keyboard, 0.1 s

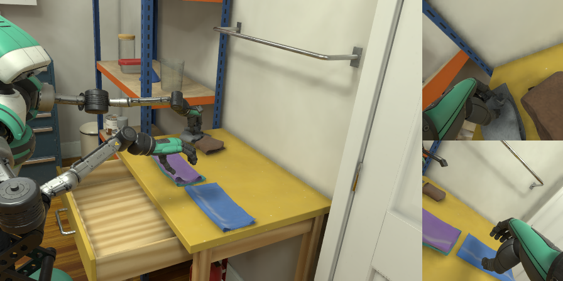R -55 531 1076, 44 87 23, 77 -50 40, 51, tips 15 14 125, 21 79 125, 4 79 125, -13 80 122, -27 82 109. L -26 618 1607, 10 98 16, -49 18 -85, 12, tips 15 -33 125, 21 -61 125, 4 -60 126, -12 -61 121, -28 -61 109. Base. Camera 1515, 3 38 92, 100 -7 0

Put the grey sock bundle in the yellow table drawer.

L> a1 s2 x12 thumb 0 -1 0 index 0 2 0 middle 0 1 0 ring 0 1 0 little 0 2 0
